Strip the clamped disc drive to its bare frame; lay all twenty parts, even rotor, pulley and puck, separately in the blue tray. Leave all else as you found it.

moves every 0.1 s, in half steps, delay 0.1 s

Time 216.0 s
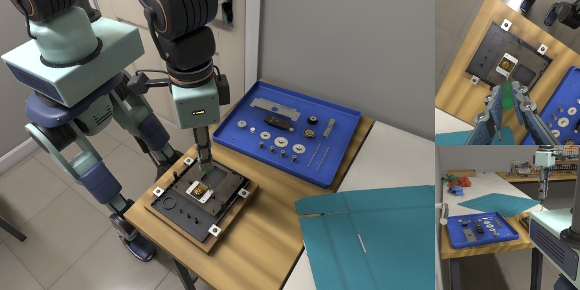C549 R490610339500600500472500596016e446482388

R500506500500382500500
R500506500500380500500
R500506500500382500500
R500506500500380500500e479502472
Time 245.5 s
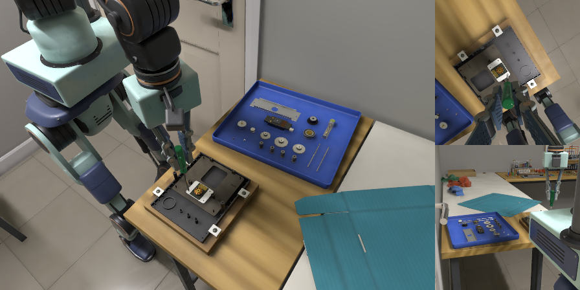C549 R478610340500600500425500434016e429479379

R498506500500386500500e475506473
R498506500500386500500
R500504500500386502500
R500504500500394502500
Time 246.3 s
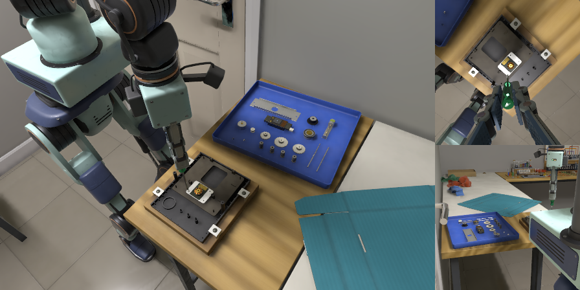C549 R478609340500600500532500405016e421480373

R500500500500610500500
R500500500500614500500
R502500500500616500500
R500500498500614500500e513498513
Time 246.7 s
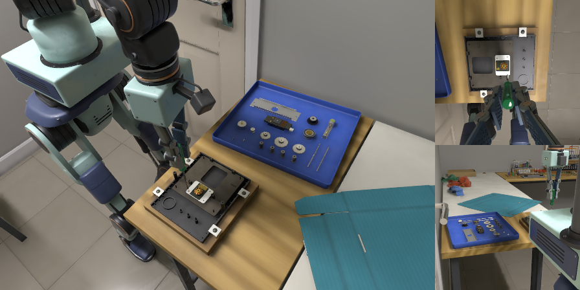C549 R478609340500600500453500412016e425479377

R500500500500616500500
R500500500500616500500
R502500500500618498500
R500500500500616498500
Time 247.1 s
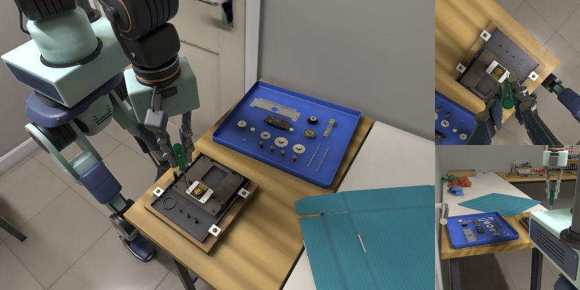C549 R478609340500600500402500479016e429478380

R498500500500616500500
R500502500500616500500
R500502500500616500500
R500502500500614500500
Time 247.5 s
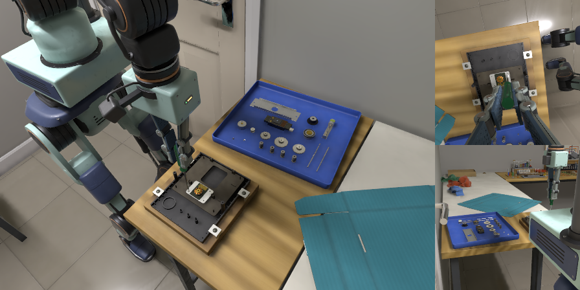C549 R478609339500600500420500561016e433478384

R500502500500618500500
R500500500500608500500e510500508
R500500500500568500500
R500500498500524500500
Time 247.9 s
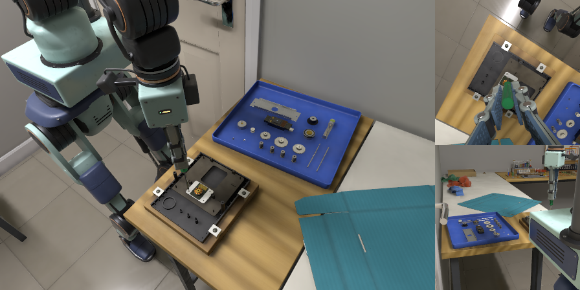C549 R478609340500600500488500599016e436478387

hold
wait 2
R500502500
R500504500
R500506500
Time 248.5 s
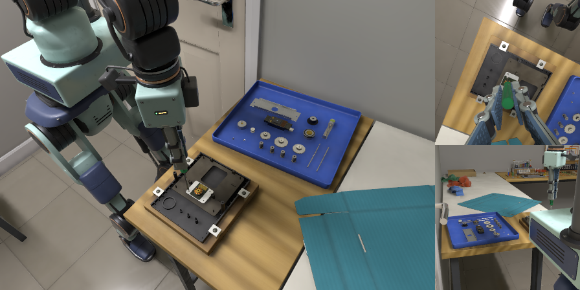C549 R478610339500600500493500600016e437478387

R500504500
hold
hold
R500504500500484500500
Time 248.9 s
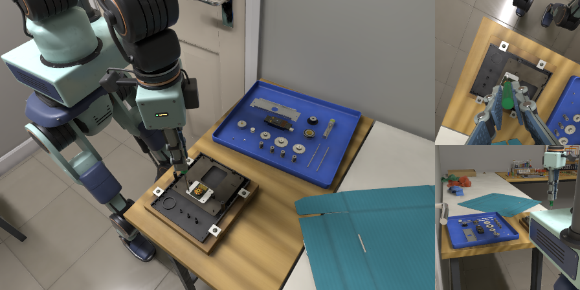C549 R478610339500600500493500600016e437479386

R500504500500460500500
R500506500500428500500
R500506500500400500500
R500506500500386500500
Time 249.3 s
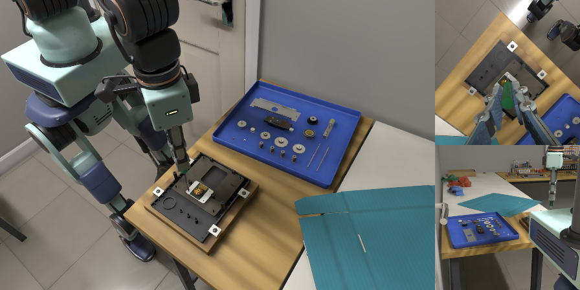C549 R478610339500600500455500589016e436478385

R500506500500382500500
R500506500500382500500
R500506500500382500500
R500506500500382500500
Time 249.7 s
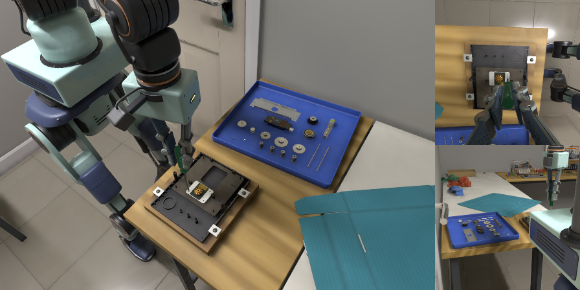C549 R478610339500600500403500523016e432479382

R500506500500382500500
R500506502500382500500e478506477
R499506502500382500500
R498506500500380500500
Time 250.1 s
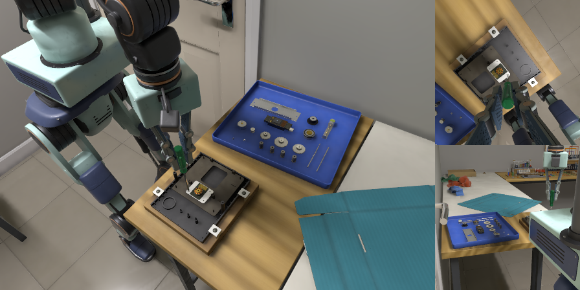C549 R478610339500600500420500440016e428479378

R498506500500382502500
R500506500500382502500
R500506500500382502500
R498506500500382500500e474510469
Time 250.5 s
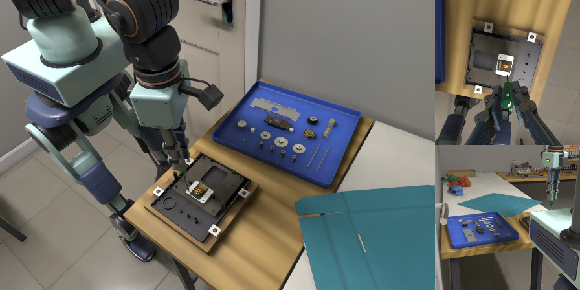C549 R478610340500600500495500400016e424480374

R498506500500382500500
R498506500500382500500
R500506500500384502500
R500506500500380502500
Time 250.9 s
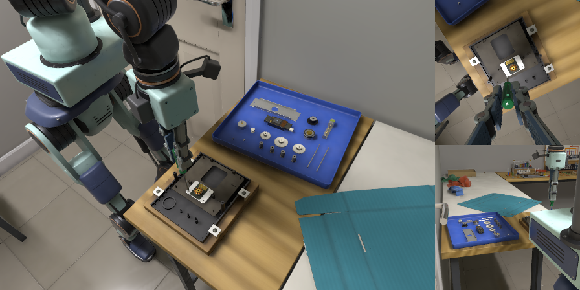C549 R478610340500600500573500432016e419482369

R500506500500382500500e468522462
R498506500502380500500
R498504500502390500500
R498498500500430500500
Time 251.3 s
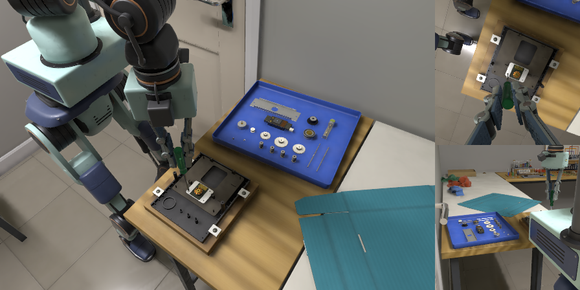C549 R478610339500600500599500512016e413486362

R500490500500472500500
R500490502
R500496500
hold
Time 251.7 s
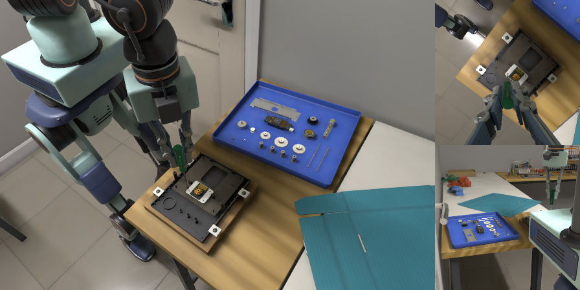C549 R478609340500600500594500533016e410487360

hold
R500500500500550500500
R500500500500600500500
R500500502500618500500
R500500500500618500500
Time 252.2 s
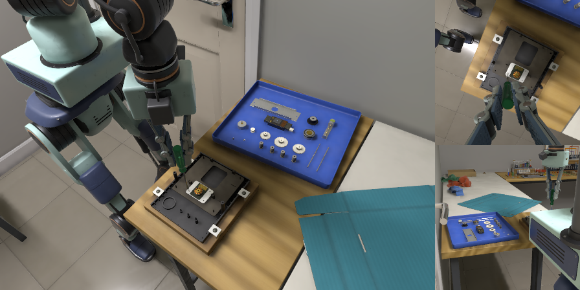C549 R478609339500600500600500496016e413485363

R500500500500620500500
R502498500500618500500
R500498500500616500500e520490522
R500500500500620498500
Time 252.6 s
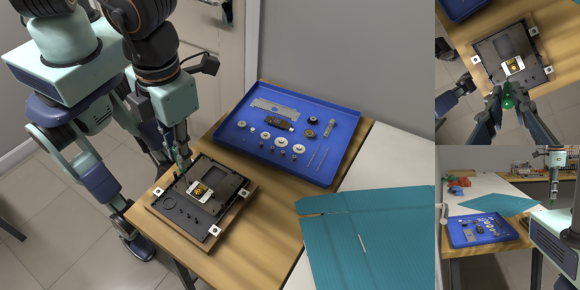C549 R478609340500600500560500420016e419481370

R500500500500620498500
R500500500500618500500
R500500500500618500500
R500500500500620500500
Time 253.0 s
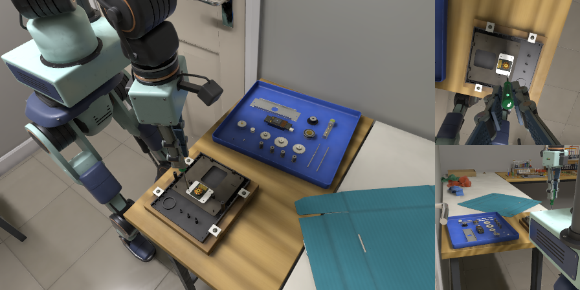C549 R478609340500600500476500403016e424479375

R500500502500620500500
R500500500500618500500
R500500500500620498500e512498514
R500500500500618498500
